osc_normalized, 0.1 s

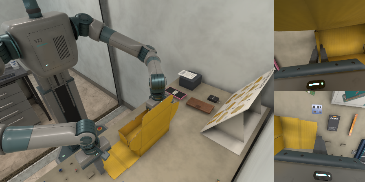R 641 -170 16, 0 1 -100, -9 -100 -1, 0. L 662 211 29, 1 0 -100, -6 -100 0, 9. Base. Camera 1050 -301 715, -58 56 -60, 73 68 -8

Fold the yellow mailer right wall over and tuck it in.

[0.001, 0.016, 0.001, 0.003, 0.003, 0.003, 1.00, 0.000, 0.000, 0.000, 0.000, 0.000, 0.000, 0.92, 0.000, 0.000, 0.000]
